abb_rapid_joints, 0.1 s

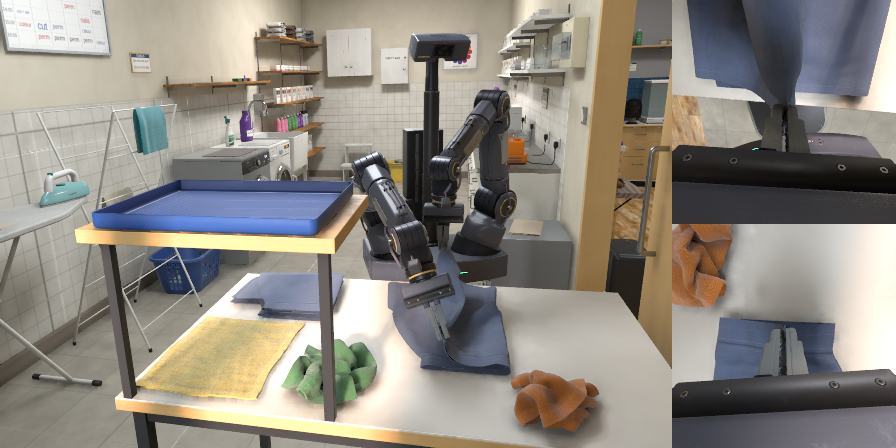R joints -2 58 0 53 -9 37 13, 757 -156 874, 53 22 -82, -10 -94 -32, 4. L joints -62 33 -21 102 -4 60 29, 339 -48 937, 0 0 -100, -28 -96 0, 3. Torso joints 442. Base. Camera 1790 -434 1415, -96 5 -27, 6 100 -3
T_ROB_R: MoveAbsJ [-1.7,58.2,0.5,53.4,-9.1,37.0,13.0], vmax, fine, tool0;
T_ROB_R: g_MoveTo 4.0;
T_ROB_L: MoveAbsJ [-62.3,33.0,-21.0,102.3,-3.9,60.4,29.1], vmax, fine, tool0;
T_ROB_L: g_MoveTo 3.4;
Set_torso [442.0];
Set_base [0.0,0.0,0.0];

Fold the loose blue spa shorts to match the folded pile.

T_ROB_R: MoveAbsJ [2.2,57.8,4.6,55.3,-6.8,34.5,9.1], vmax, fine, tool0;
T_ROB_R: g_MoveTo 1.2;
T_ROB_L: MoveAbsJ [-63.5,36.3,-19.7,101.3,-2.7,58.5,31.2], vmax, fine, tool0;
T_ROB_L: g_MoveTo 0.0;
Set_base [0.1,0.2,0.0];
